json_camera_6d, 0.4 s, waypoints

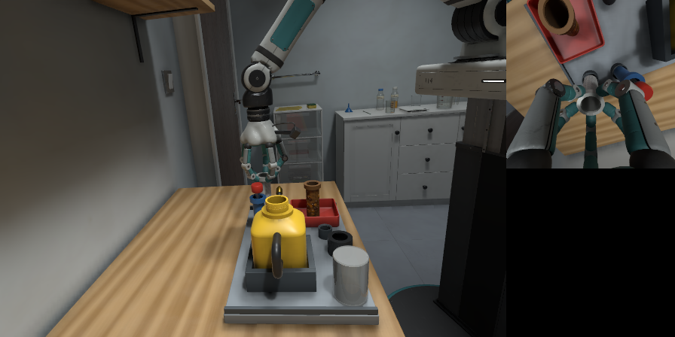R 28 17 811, 9 95 30, -99 12 -8, 38, tips 0 -27 146, 26 -9 146, 16 22 146, -15 22 146, -25 -9 146. Camera 415, -9 -95 -30
{"arm": {"position": [0.028, 0.017, 0.811], "rotation": [0.112, 0.293, -0.950, -0.990, 0.116, -0.080], "gripper": 0.038, "thumb": [0.000, -0.027, 0.146], "index": [0.026, -0.009, 0.146], "middle": [0.016, 0.022, 0.146], "ring": [-0.015, 0.022, 0.146], "little": [-0.025, -0.009, 0.146]}}

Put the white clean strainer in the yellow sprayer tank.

{"arm": {"position": [0.021, -0.058, 0.773], "rotation": [0.109, 0.293, -0.950, -0.990, 0.117, -0.077], "gripper": 0.023, "thumb": [0.000, -0.017, 0.141], "index": [0.010, -0.003, 0.137], "middle": [0.006, 0.009, 0.138], "ring": [-0.005, 0.008, 0.138], "little": [-0.010, -0.003, 0.138]}}
